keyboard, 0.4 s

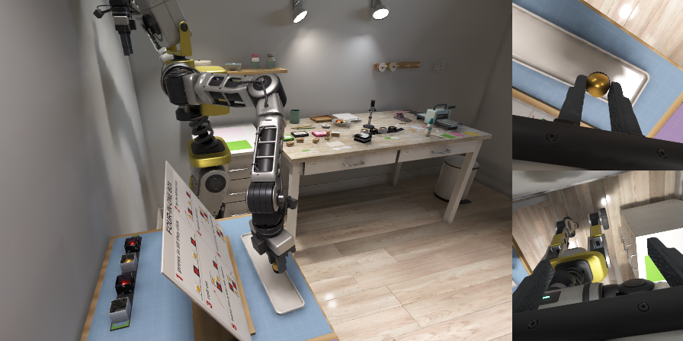R -510 62 1203, 0 100 0, -28 0 96, 110. L 48 508 511, 17 98 12, 55 0 -83, 27. Base. Camera 1372, 0 44 90, 100 1 0

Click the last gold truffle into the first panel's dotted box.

L> a66 r81 w29 i11 l11 x1
